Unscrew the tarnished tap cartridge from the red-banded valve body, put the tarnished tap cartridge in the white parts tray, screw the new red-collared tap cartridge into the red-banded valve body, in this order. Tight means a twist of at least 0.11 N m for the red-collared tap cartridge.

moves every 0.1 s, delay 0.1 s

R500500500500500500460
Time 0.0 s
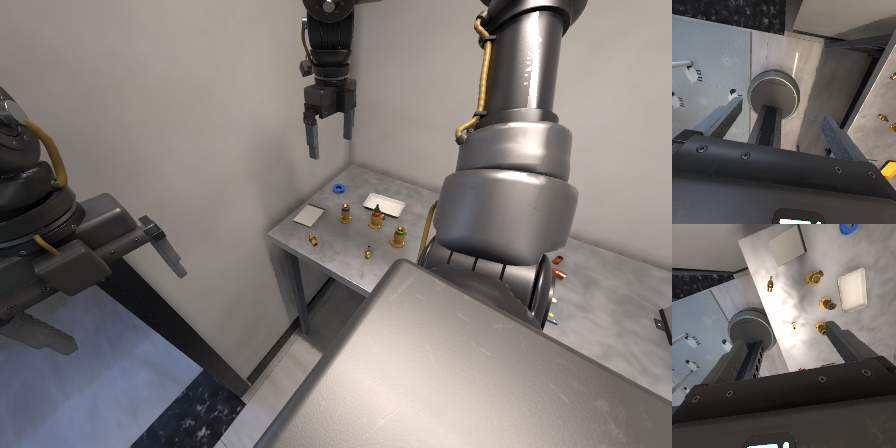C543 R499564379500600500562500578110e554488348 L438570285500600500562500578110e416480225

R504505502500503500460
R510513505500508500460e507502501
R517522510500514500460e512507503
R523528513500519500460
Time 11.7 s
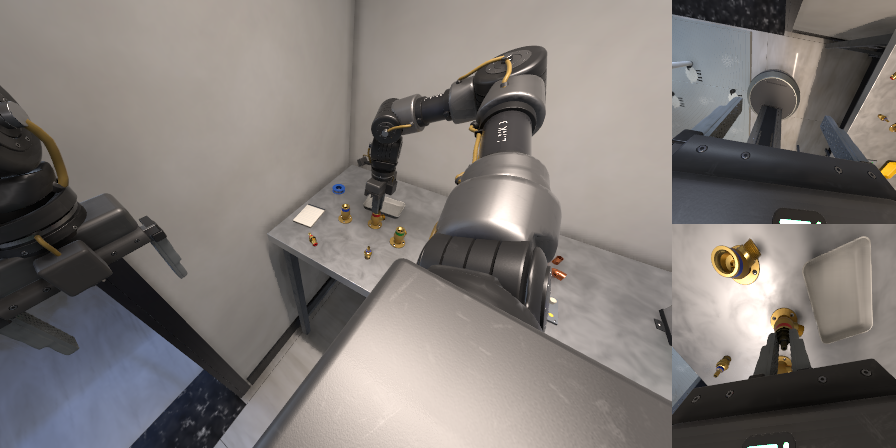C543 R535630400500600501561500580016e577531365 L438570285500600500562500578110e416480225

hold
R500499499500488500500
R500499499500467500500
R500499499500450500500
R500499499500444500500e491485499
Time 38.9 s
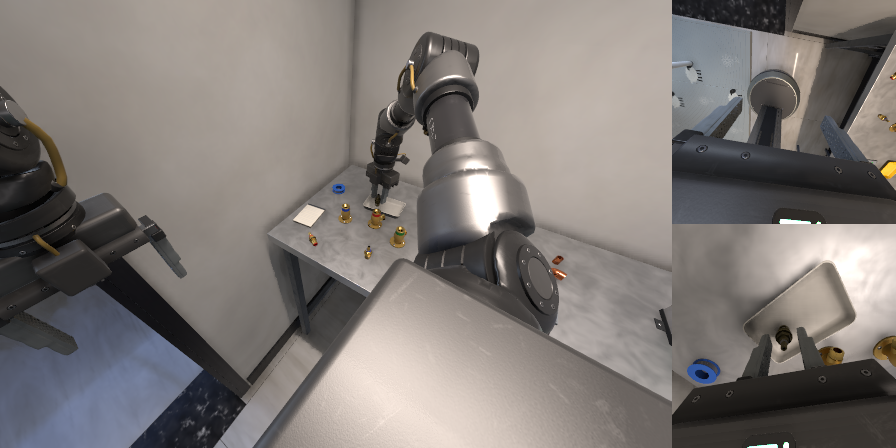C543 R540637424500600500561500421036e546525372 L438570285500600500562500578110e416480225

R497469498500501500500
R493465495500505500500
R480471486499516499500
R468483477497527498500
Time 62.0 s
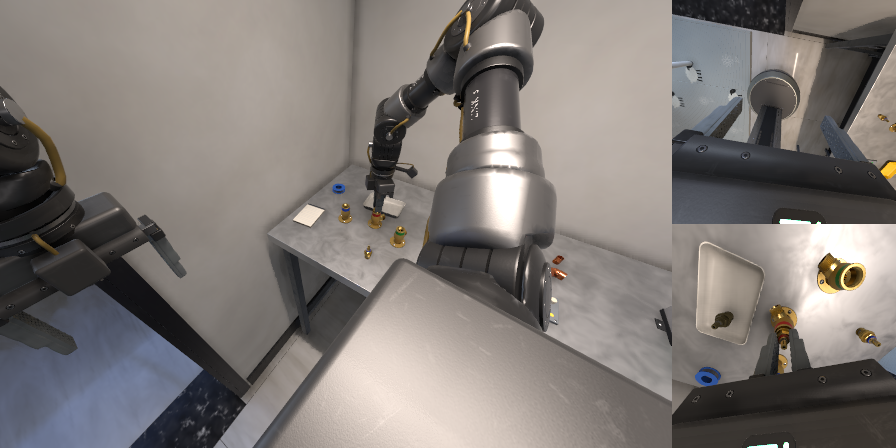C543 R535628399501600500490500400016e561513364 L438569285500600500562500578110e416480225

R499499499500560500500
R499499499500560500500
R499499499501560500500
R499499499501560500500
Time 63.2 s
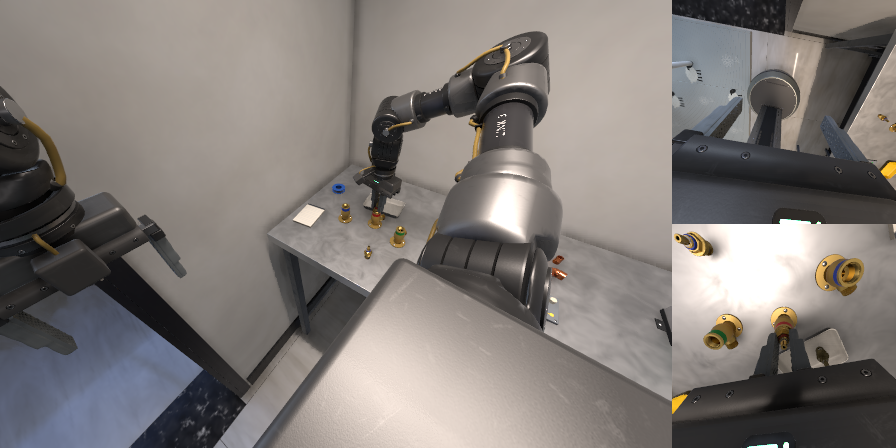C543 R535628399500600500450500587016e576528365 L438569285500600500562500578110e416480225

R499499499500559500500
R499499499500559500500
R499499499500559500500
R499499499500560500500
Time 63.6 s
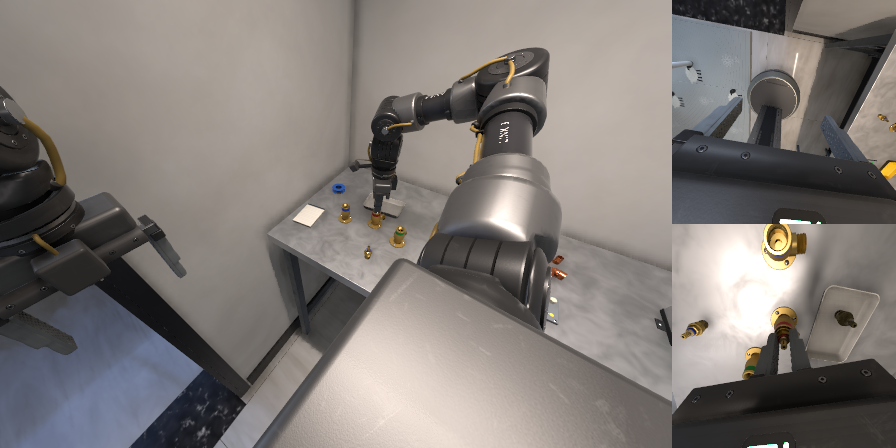C543 R535628399500600500530500595016e578533365 L438569285500600500562500578110e416480225

R499499499500560500500
R499499499500559500500
R499499500500559500500
R499499500500560500500
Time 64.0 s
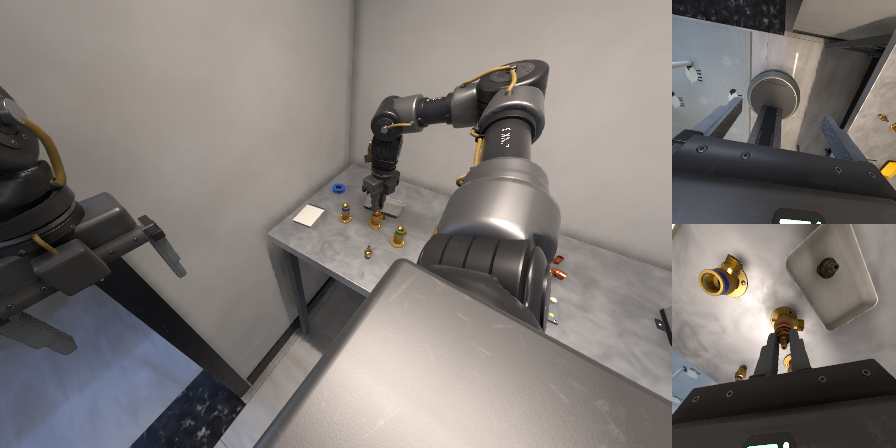C543 R535628399500600500591500541016e579536365 L438569285500600500562500578110e416480225

R499499500501557500500
R499499500501539500500
hold
hold
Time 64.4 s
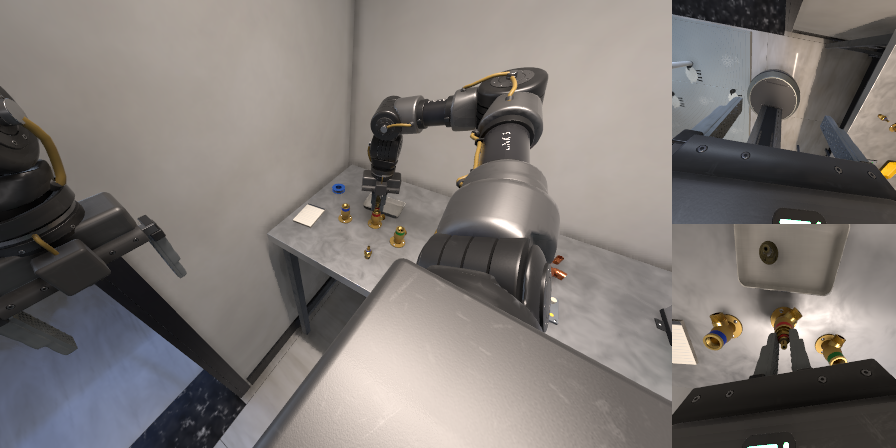C543 R535629400500600500597500477016e580538365 L438569285500600500562500578110e416480225

R499499500500500500500
hold
hold
R499499500500500500513
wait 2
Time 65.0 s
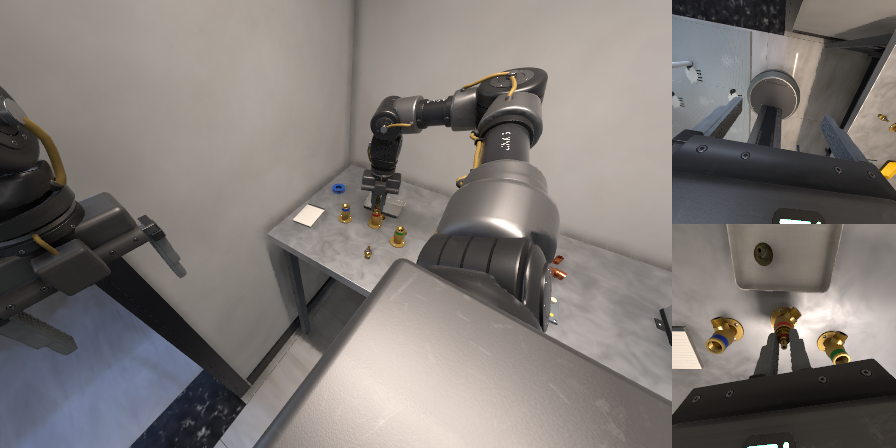C543 R535628400500600500597500477026e579537365 L438569285500600500562500578110e416480225

R500500499
R501500499500489500500
R501500499500468500500
R500500500500450500500
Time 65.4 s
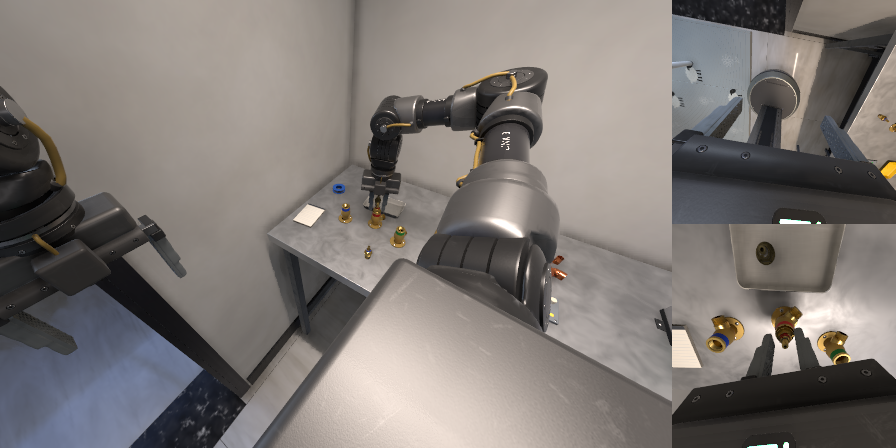C543 R535628400500600500599500487029e580537365 L438569285500600500562500578110e416480225

R500500500500441500500
R500499500500440500500
R500499499500441500500
R500500499500441500500
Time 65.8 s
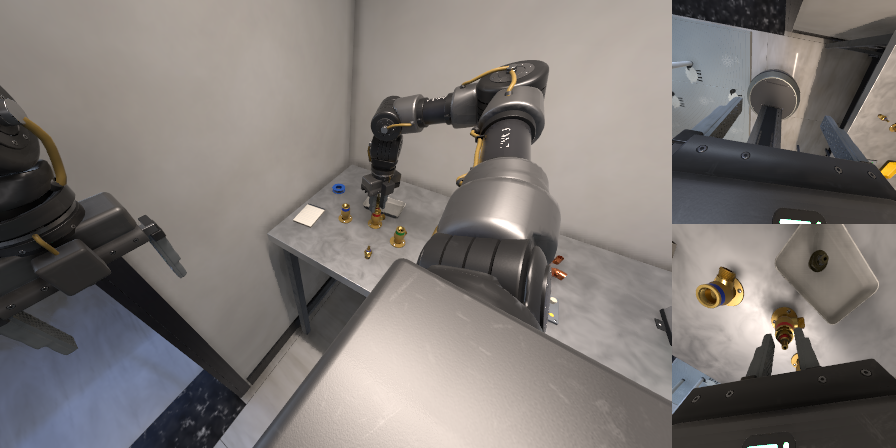C543 R535628400500600500578500563029e579534365 L438569285500600500562500578110e416480225

R500500500500441500500
R500500500500440500500
R500499500500441500500
R500500499500441500500
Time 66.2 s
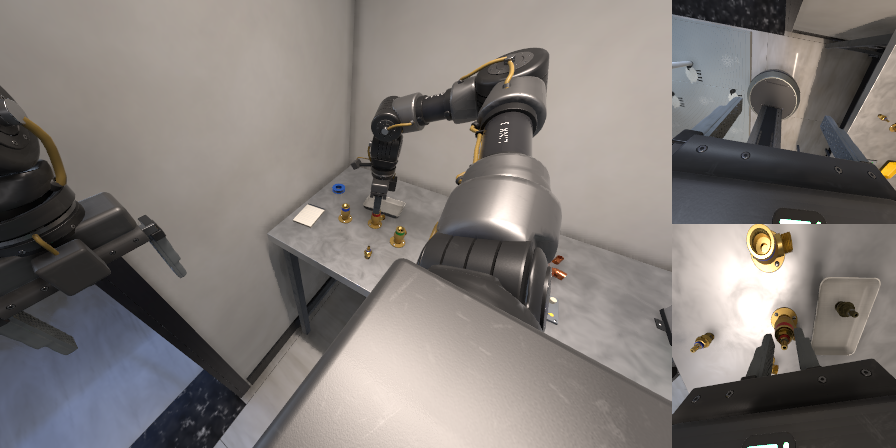C543 R535628400500600500505500600029e577530365 L438569285500600500562500578110e416480225

R500499500500441500500
R500500500500440500500
R500500500500441500500
R500500499500441500500
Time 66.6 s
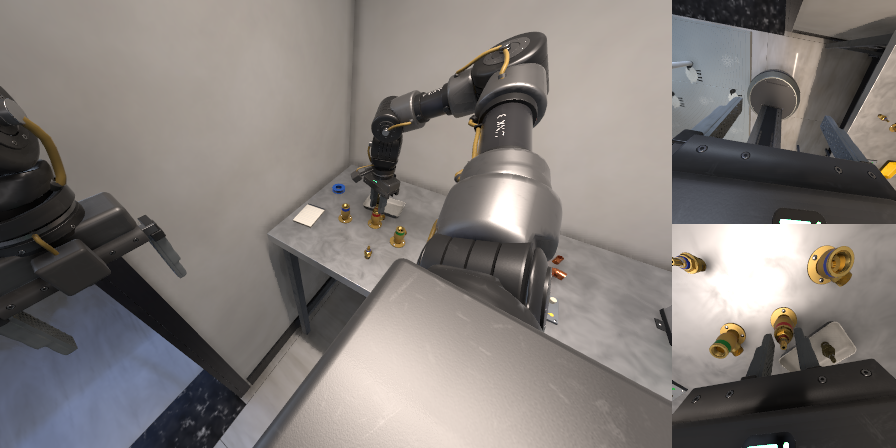C543 R535629400500600500429500571029e573525365 L438569285500600500562500578110e416480225

R500499500500441500500
R500499500500440500500
R499499500500440501500
R499500499500440501500
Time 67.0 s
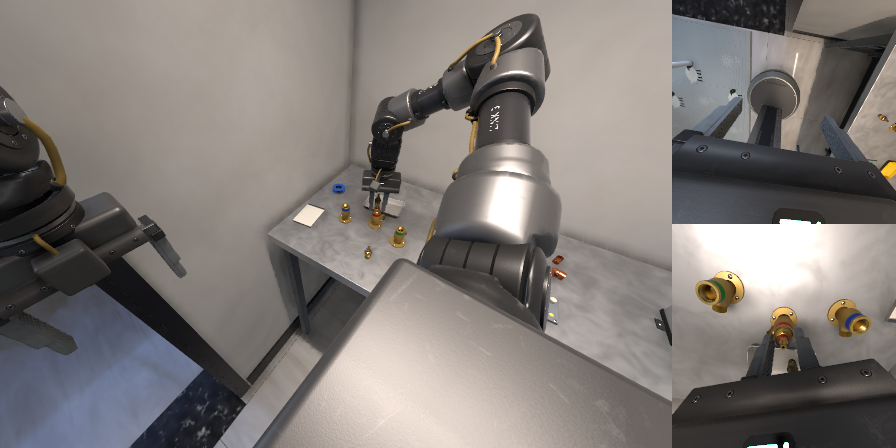C543 R535628400500600500400500495029e569520365 L438569285500600500562500578110e416480225

R500500500500441500500
R500499500500441500500
R500499500500440500500
R500500500500441500500
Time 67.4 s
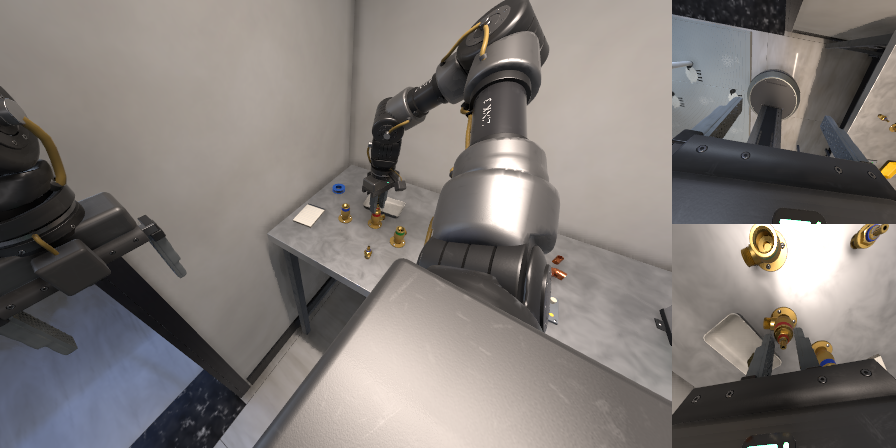C543 R535628399500600499437500422029e564515364 L438569285500600500562500578110e416480225

R500500500500441500500
R500500499500440500500
R500499499500441501500
R500499500500441501500
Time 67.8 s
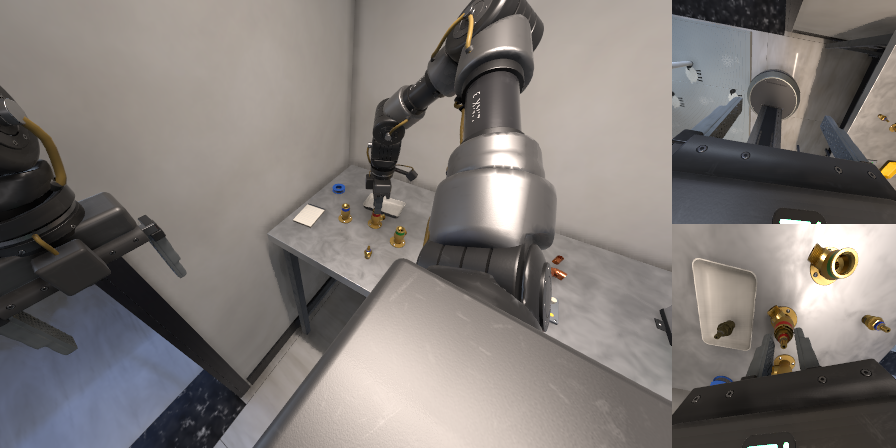C543 R535628399500600500526500403029e558511364 L438569285500600500562500578110e416480225

R500500500500441500500
R500500500500441500500
R500499500500441500500
R500499500500451500500
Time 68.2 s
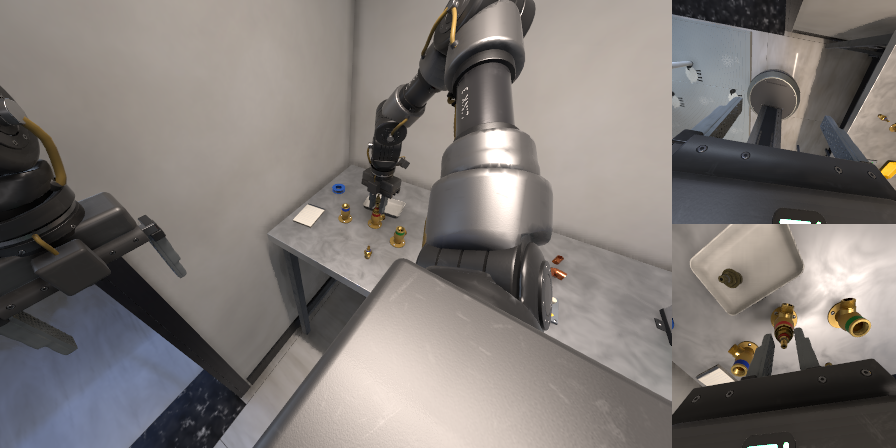C543 R535628400500600500589500454029e552508364 L438569285500600500562500578110e416480225

R500500500500473500500
R500500500500491500500
hold
hold
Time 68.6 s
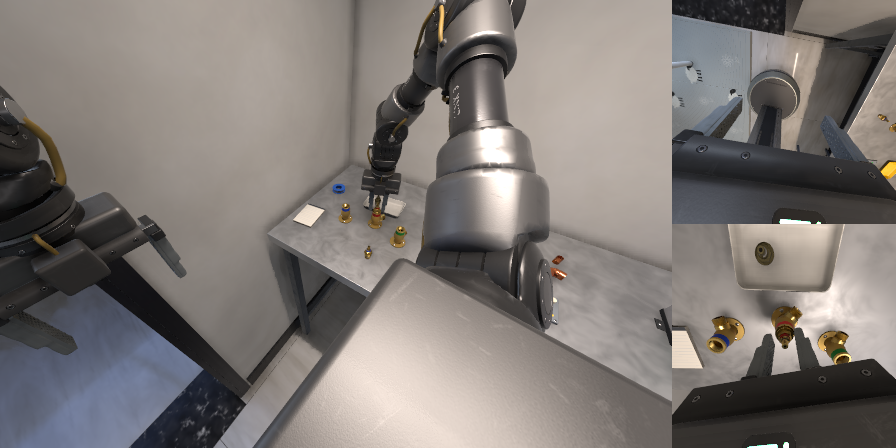C543 R535628400500600500597500477029e550507364 L438569285500600500562500578110e416480225

hold
hold
R500500499500500500471
hold
hold
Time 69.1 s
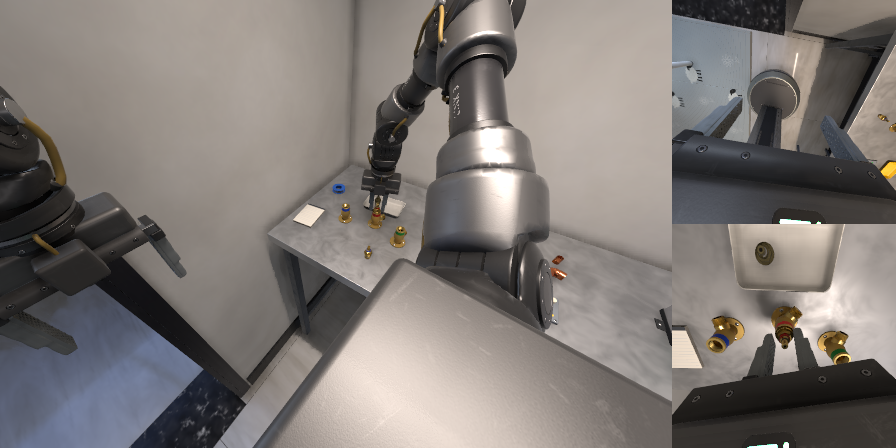C543 R535628399500600500597500477017e550507364 L438569285500600500562500578110e416480225

hold
R499499500500511500500
R499499500500533500500
R499499500500551500500
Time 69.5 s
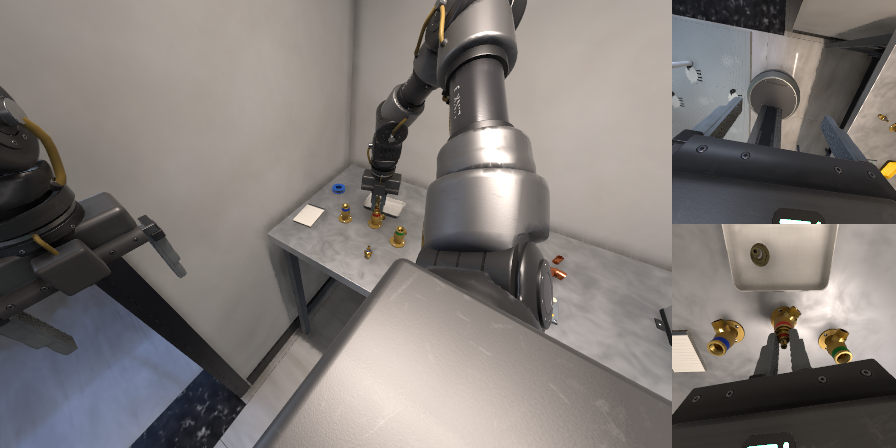C543 R535628399501600500591499459016e552507364 L438569285500600500562500578110e416480225

R500499500500558500500
R500499500501559500500e515507501
R500499500501560500500
R500499500500560500500
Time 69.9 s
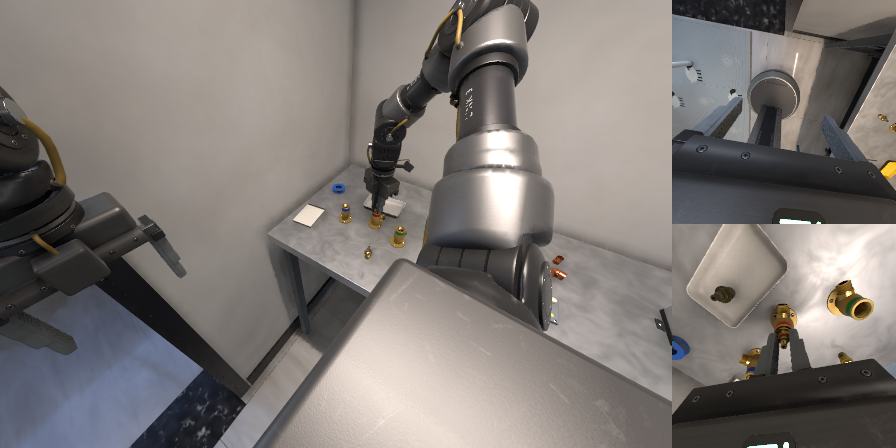C543 R535629399501600500531500405016e558511364 L438569285500600500562500578110e416480225

R500499500500559500500
R500499499501559500500
R500499499501559500500
R500499499500560500500
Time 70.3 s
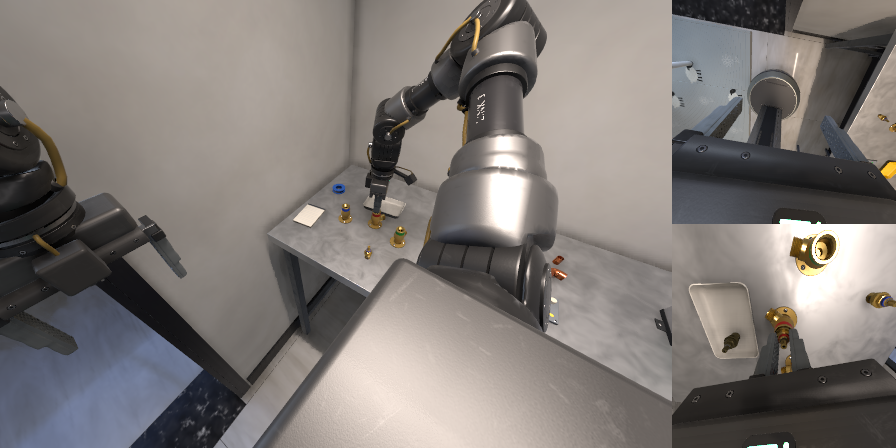C543 R535629399500600500450500413016e564515364 L438570285500600500563500578110e416480225

R500499499500559500500
R499499499500560500500
R499499499500560500500
R499499499500560500500
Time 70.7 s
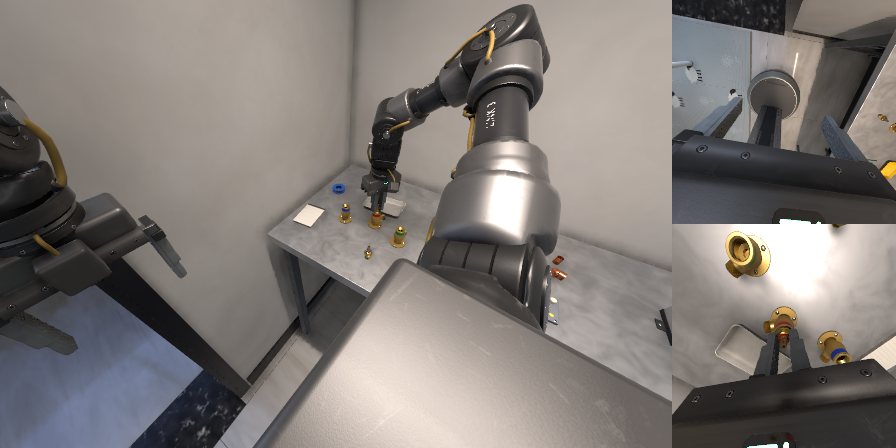C543 R535629399500600500402500479016e570520364 L438570285500600500562500578110e416480225

R499499499500559500500
R499499499500559500500
R499499499500559500500
R499499499500559500500
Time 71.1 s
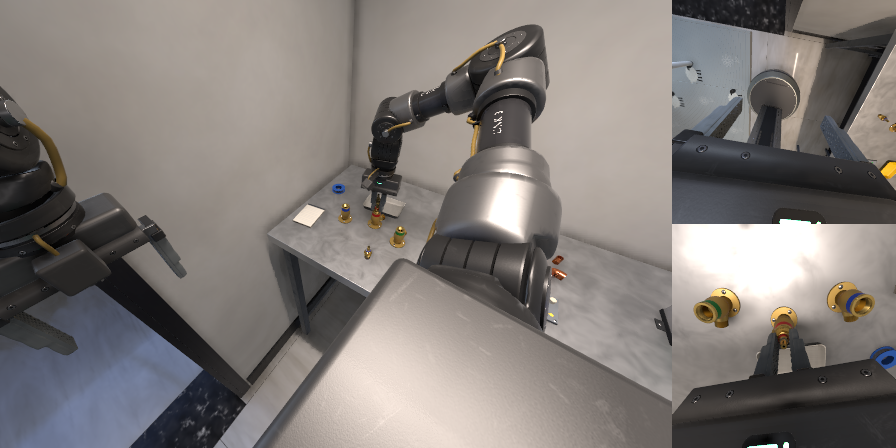C543 R535629400500600500419500559016e574526365 L438570285500600500562500578110e416480225

R499499499500559500500
R499499499500559500500
R499499499500560500500
R499499499500560500500
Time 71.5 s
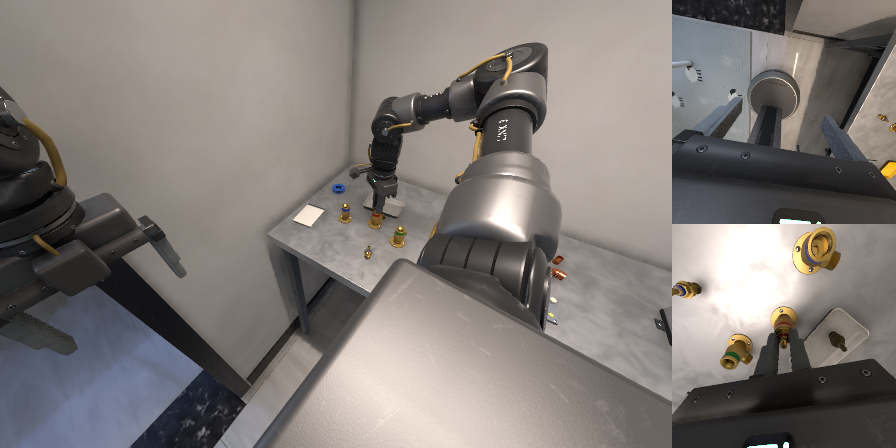C543 R535629399500600500489500599016e577531365 L438570285500600500562500578110e416480225

R499499499500559500500
R498499499500559500500
R498499500500559500500
R499499500500559500500
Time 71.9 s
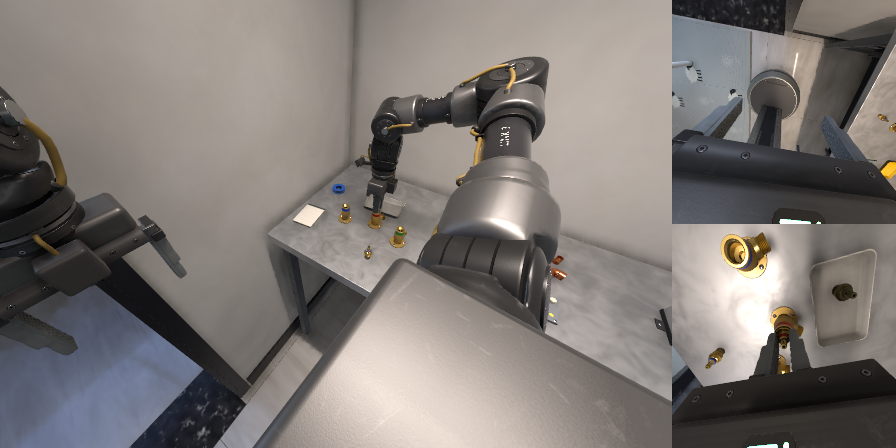C543 R535629399500600500574500567016e579535365 L438569285500600500562500578110e416480225

R499499500501560500500
R499499500501559500500
R499499500500559500500
R499499500500549500500
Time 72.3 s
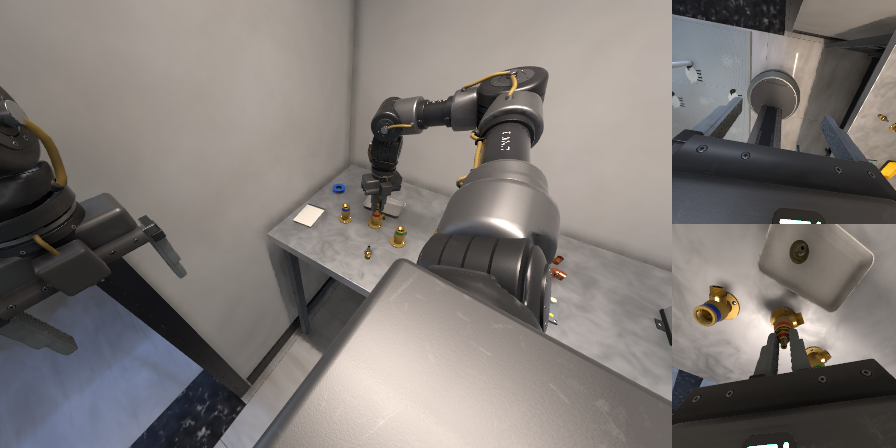C543 R535629399500600500600500501016e580537365 L438570285500600500562500578110e416480225

R499499500500528500500
hold
hold
hold
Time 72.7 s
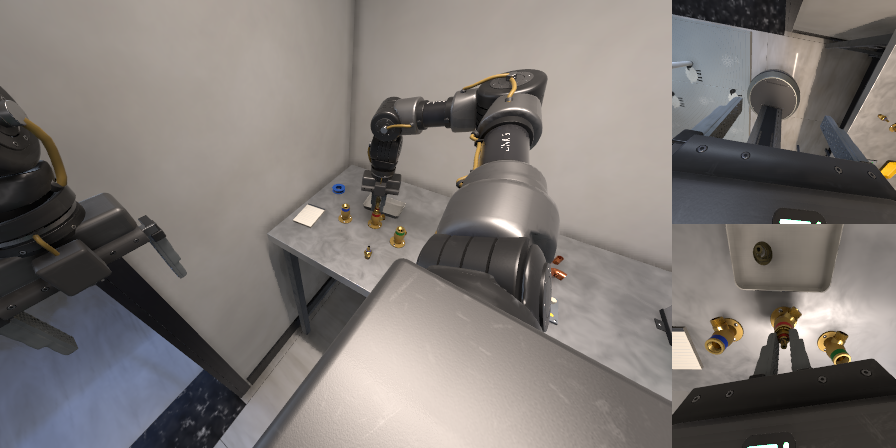C543 R535629399500600500597500476016e580538365 L438570285500600500562500578110e416480225

R499499500500500500513
hold
hold
hold
R501500500500489500500
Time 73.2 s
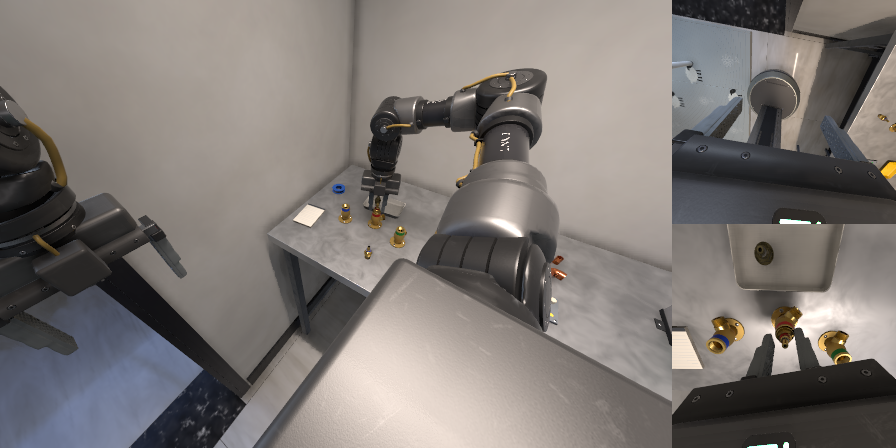C543 R535629400500600500597500476029e580538365 L438570285500600500562500578110e416480225

R501500500500467500500
R500500500500449500500
R500500499500442500500
R500500499500441500500
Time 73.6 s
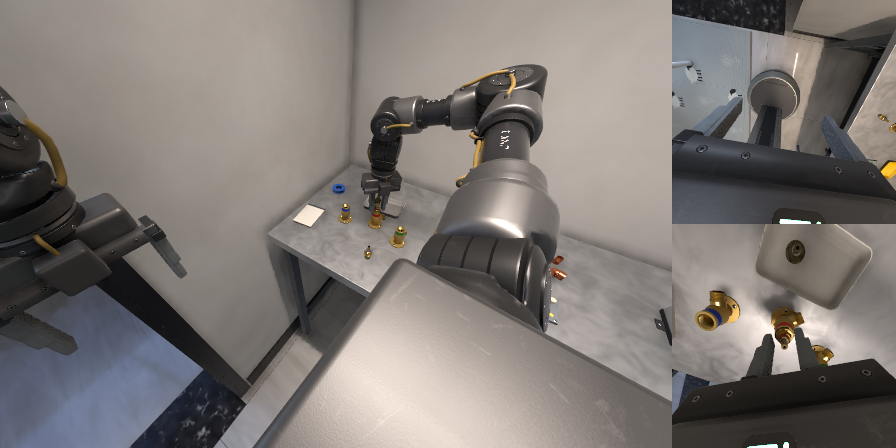C543 R535629400500600500594500535029e579536365 L438570285500600500562500578110e416480225

R500500499500440500500
R500499500500440500500
R500499500500441500500
R500500500500441500500
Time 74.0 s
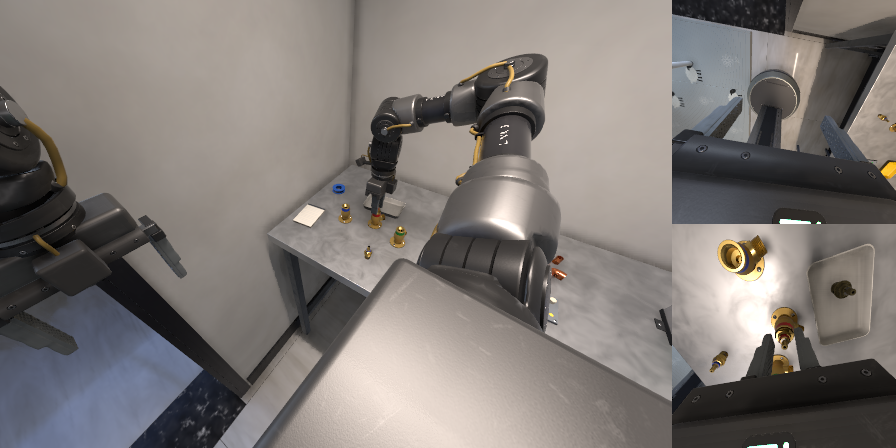C543 R535629399500600500536500593029e578532365 L438570285500600500562500578110e416480225

R500500500500440500500
R500500499500441500500
R500499499500441500500
R500499500500440501500
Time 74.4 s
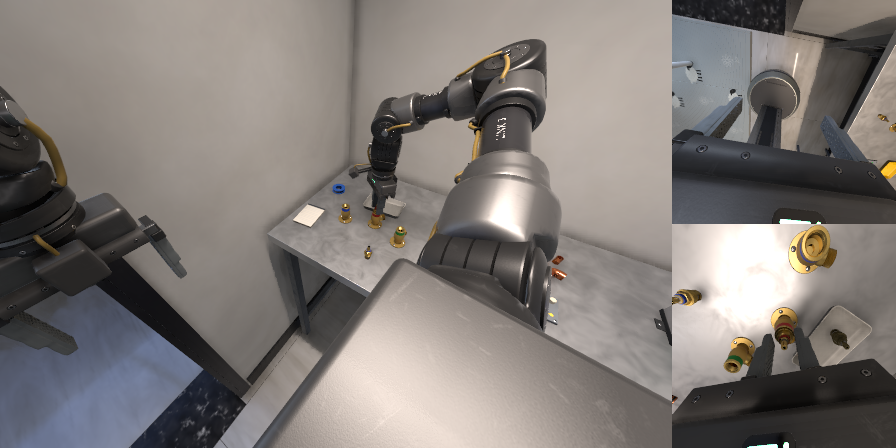C543 R535629399500600500455500589029e575528365 L438570285500600500562500578110e416480225

R500499500500440501500
R500500500500440500500
R500500500501441500500
R499500500500441500500
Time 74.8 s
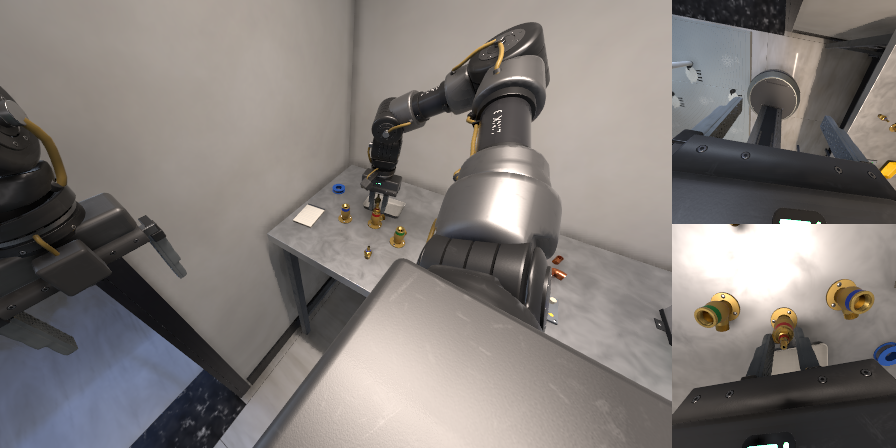C543 R535629400500600500404500526029e572523365 L438570285500600500562500578110e416480225

R499499500500440500500
R500499499500440500500
R500500499500440500500
R500500500500441500500
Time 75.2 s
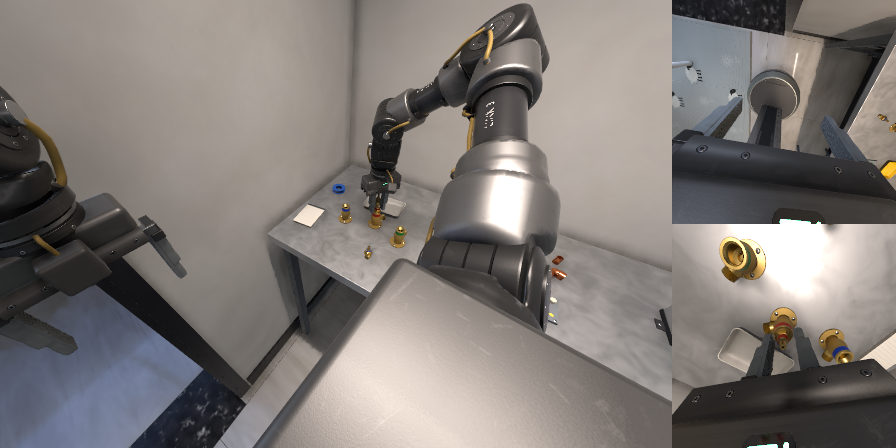C543 R535629399500600500416500446029e567518365 L438570285500600500562500578110e416480225

R500499500500441500500
R500499500500440501500
R500499500500440501500
R501500499500440500500
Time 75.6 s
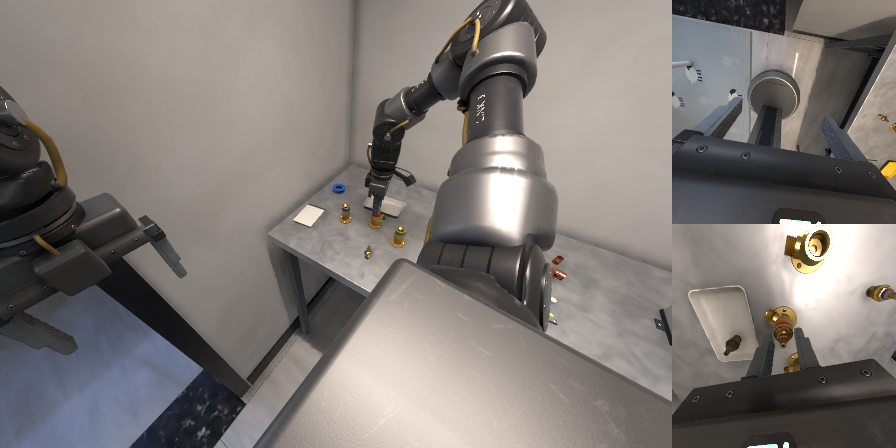C543 R535629400500600500494500400029e562513364 L438570285500600500562500578110e416480225

R500500500500441500500
R500500500500441500500
R500500500500440500500
R500499500500441500500
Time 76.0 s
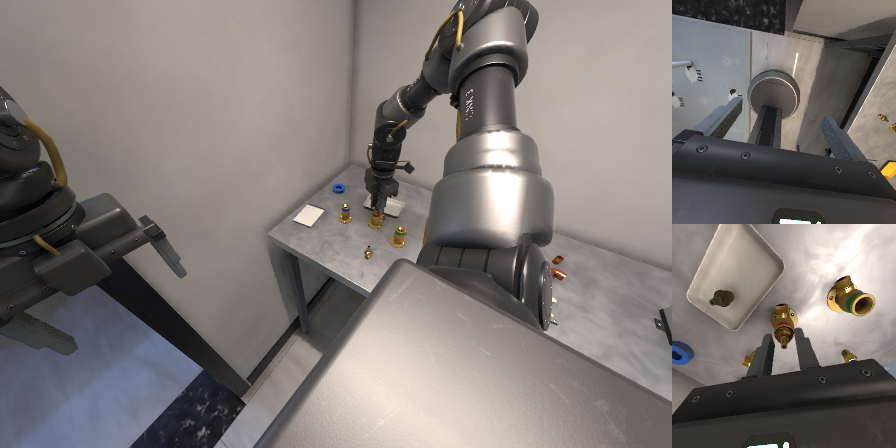C543 R535629399500600500563500422029e555510364 L438570285500600500562500578110e416480225

R500499500500441500500
R500500500500451500500
R500500500500472500500
hold
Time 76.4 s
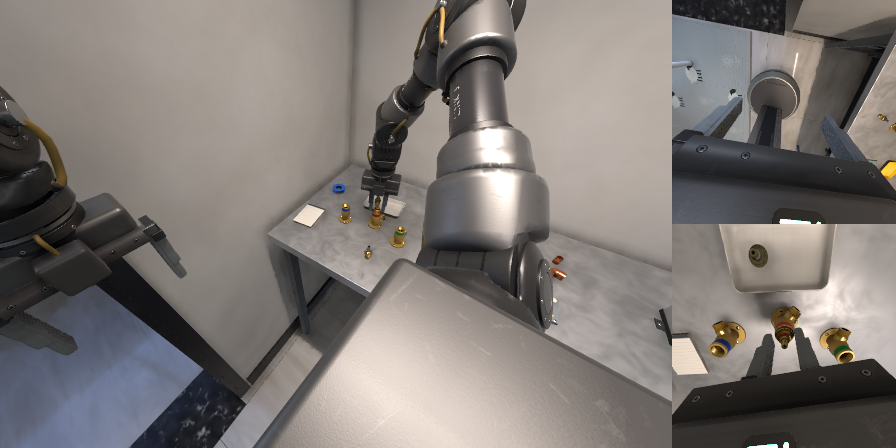C543 R535629400500600500597500476029e550507364 L438570285500600500562500578110e416480225

hold
hold
hold
R500499499500500500471
hold
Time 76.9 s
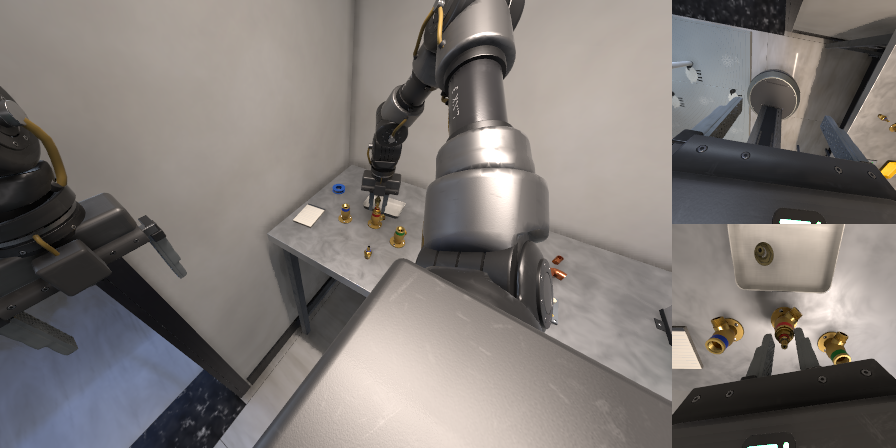C543 R535629400500600500597500477029e550507364 L438570285500600500562500578110e416480225

hold
R500500500
R499500500500503500500
R499500500500521500500
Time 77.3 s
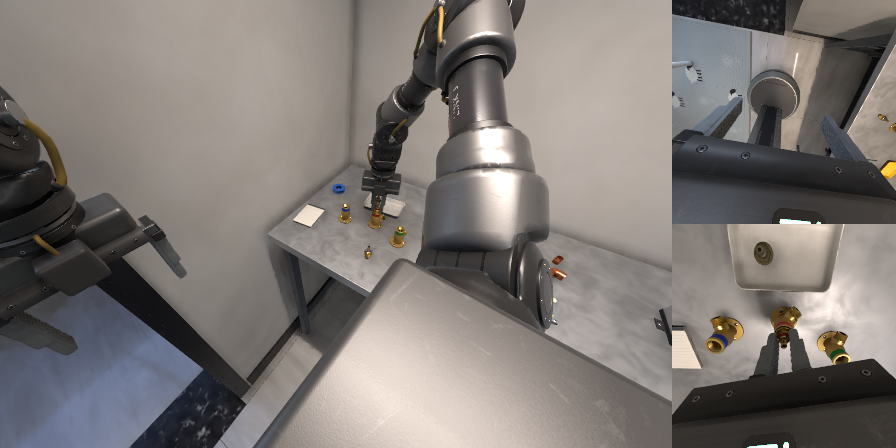C543 R535629400500600500597500476016e550507364 L438569285500600500562500578110e416480225

R499500500500543500500
R499500500500556500500
R500500500500559500500
R500500500500559500500
